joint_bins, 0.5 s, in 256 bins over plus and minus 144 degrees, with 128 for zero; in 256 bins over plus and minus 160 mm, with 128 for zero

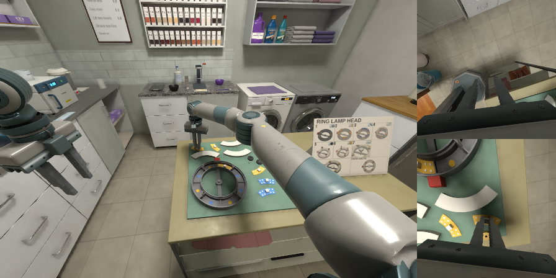R joints 86 8 -97 39 -87 82 -122, 806 -126 867, 0 0 -100, 45 89 0, 13. L joints 115 55 -96 124 -70 94 -41, 471 274 1090, 0 0 -100, 94 -34 0, 44. Torso joints 687. Base. Camera 141 -21 1427, 78 -21 -60, -26 -97 0

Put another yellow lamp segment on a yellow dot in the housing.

131 129 129 130 129 130 129 20 128 128 128 128 128 128 128 87 128 128 128 128
